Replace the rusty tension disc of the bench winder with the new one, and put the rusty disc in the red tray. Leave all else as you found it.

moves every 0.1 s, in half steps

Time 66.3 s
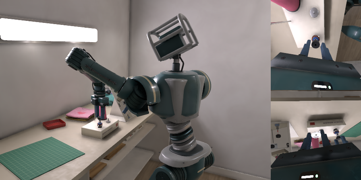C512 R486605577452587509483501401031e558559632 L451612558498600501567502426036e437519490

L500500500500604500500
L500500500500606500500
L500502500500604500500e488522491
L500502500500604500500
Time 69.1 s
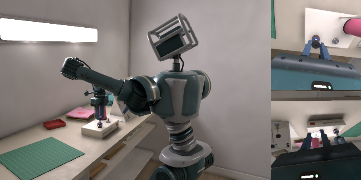C512 R486605577452587509483501401031e558559632 L447612555499600498549502587029e432529487

L500500500500500500493
hold
hold
hold
L502500501500500500493
L502500501500500500504
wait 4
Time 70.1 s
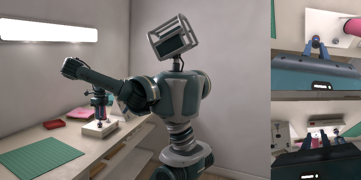C512 R486605577452587509483501401031e558559632 L447612555499600498549502587027e432529487

L502500501500478500500
L502500501500452500500
L501500503500426500500
L501500503500406500500
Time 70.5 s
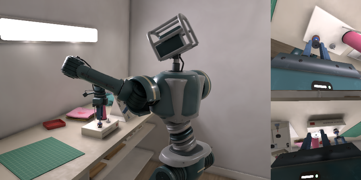C512 R486605577452587509483501401031e558559632 L448612554500600498511502599027e432527488

L500500500500396500500
L500498500500394500500e506488502
L500498500500394500500
L500498500500394500500
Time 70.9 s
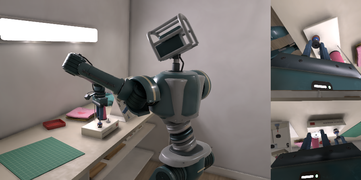C512 R486605577452587509483501401031e558559632 L449612552502600499437502578027e434524489

L502498501500394500500
L502498501500394500500
L502496501500396500500
L502496501500396500500e509484503
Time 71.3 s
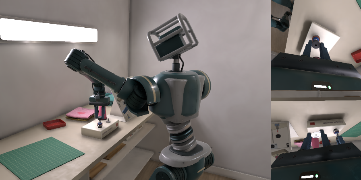C512 R486605577452587509483501401031e558559632 L451612553502600500400502510027e436520490

L500496500500396500500e499500497
L500496500500396500500e499502497
L500496500500394500500e499502497
L502496501500396500500e499502497
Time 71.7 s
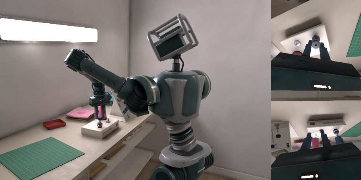C512 R486605577452587509483501401031e558559632 L453612554501600502423502437027e436520490

L502496501500394500500
L502496501500396500500e498502499
L502496501500394500500
L502494501500394500500e502496501
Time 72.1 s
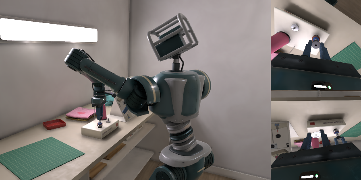C512 R486605577452587509483501401031e558559632 L453612557500600502490502401027e436519490

L502494501500394500500e498504495
L502494501500394500500
L502494501500394500500
L502494501500398500500e511482504
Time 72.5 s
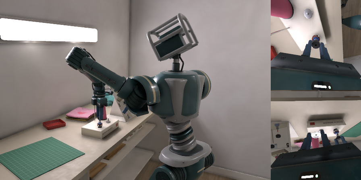C512 R486605577452587509483501401031e558559632 L451612558498600501563502422027e437518491

L502494501500416500500
L502494501500440500500
L502494501500468500500
hold
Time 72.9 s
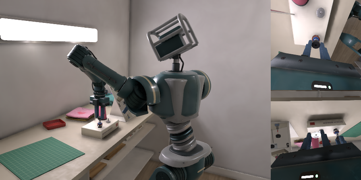C512 R486605577452587509483501401031e558559632 L450612558498600500587502451027e439516492

hold
L502494501500500500515
L502494501500500500509
hold
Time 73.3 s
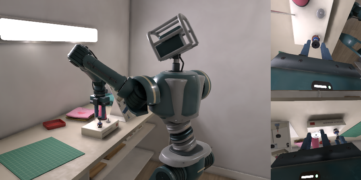C512 R486605577452587509483501401031e558559632 L450611558498600500587502451036e439515492

hold
hold
hold
hold
L500500500500522500500
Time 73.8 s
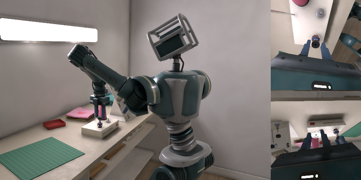C512 R486605577452587509483501401031e558559632 L450611558498600500587502451036e439515492

L500500500500548500500
L500500500500574500500
L500500500500594500500
L500502500500602500500
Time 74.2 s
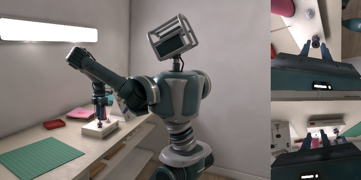C512 R486605577452587509483501401031e558559632 L451611558498600501552502415036e437518491

L500502500500604500500
L500500500500606500500e486524491
L500500500500606500500
L500500500500604500500
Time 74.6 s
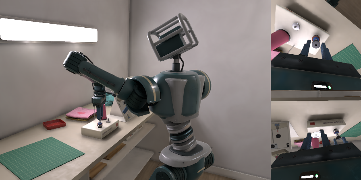C512 R486605577452587509483501401031e558559632 L453612556500600502476502403036e434523489

L500500500500604500500
L500500500500604500500
L500502500500606500500e491520495
L500500500500604500500
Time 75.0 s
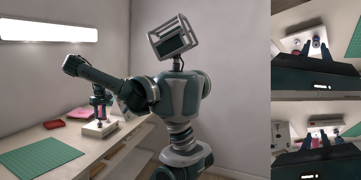C512 R486605577452587509483501401031e558559632 L453612554501600502420502440036e433526487

L500500500500604500500
L500500500499606502500
L500500500499606502500e499500502
L500502500498606499500
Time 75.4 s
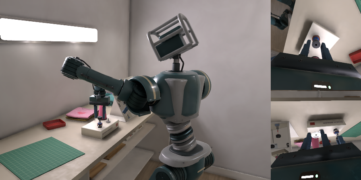C512 R486605577452587509483501401031e558559632 L451612552501600500403501524036e432528487

L500502500498604499500
L500502500500604500500
L500500500500606500500e504494501
L500500500500606500500
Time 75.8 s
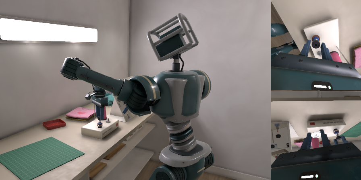C512 R486605577452587509483501401031e558559632 L449612552501600498448502585036e432528487

L500500500500604500500
L500500500500604500500
L500500500500602500500e503492503
L500500500500582500500
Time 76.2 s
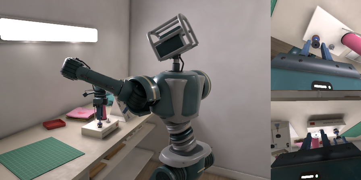C512 R486605577452587509483501401031e558559632 L448612554500600498514502599036e432528487

L500500500500560500500
L500502500500534500500
L500500500
hold
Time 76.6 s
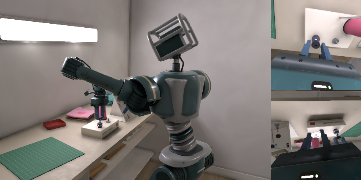C512 R486605577452587509483501401031e558559632 L447612555499600498549502587036e432528487

hold
L500500500500500500493
hold
hold
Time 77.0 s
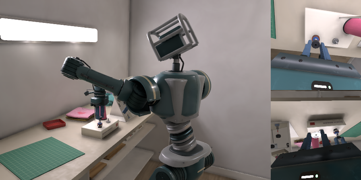C512 R486605577452587509483501401031e558559632 L447612555499600498549502587029e432528487

L500500500500498500493
hold
hold
hold
L500500500501500498493
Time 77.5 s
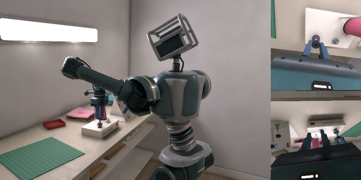C512 R486605577452587509483501401031e558559632 L447612555499600498549502587026e432528487

L500500500501500498504
hold
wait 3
L499500502500478500500
L499500502500454500500
